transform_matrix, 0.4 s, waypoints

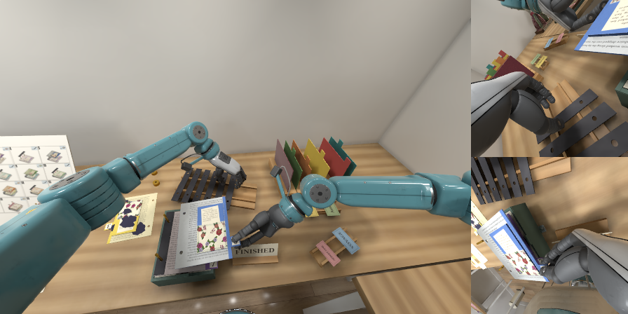R 310 -33 125, -34 94 -4, 8 -1 -100, 0, tips 16 41 124, 21 53 125, 4 52 124. L 526 -38 63, -1 -3 -100, 30 95 -3, 34, tips 16 -22 125, 21 -71 125, 4 -71 125. Base. Head -7 44. Camera 156 -10 551, 72 -9 -69, -13 -99 0
right matrix: 0.939 0.083 -0.335 0.310 0.337 -0.014 0.941 -0.033 0.073 -0.996 -0.041 0.125; gripper: 0.000; thumb: 0.016 0.041 0.124; index: 0.021 0.053 0.125; middle: 0.004 0.052 0.124
left matrix: -0.953 0.302 -0.009 0.526 0.302 0.953 -0.030 -0.038 -0.001 -0.032 -1.000 0.063; gripper: 0.034; thumb: 0.016 -0.022 0.125; index: 0.021 -0.071 0.125; middle: 0.004 -0.071 0.125
base: 0.000 0.000 0.000
head: -0.126 0.763

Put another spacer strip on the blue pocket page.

right matrix: 0.944 0.084 -0.320 0.309 0.321 -0.005 0.947 -0.017 0.078 -0.996 -0.032 0.128; thumb: 0.016 0.052 0.119; index: 0.020 0.045 0.122; middle: 0.004 0.049 0.123
left matrix: -0.953 0.302 -0.008 0.525 0.302 0.953 -0.030 -0.038 -0.001 -0.032 -1.000 0.064
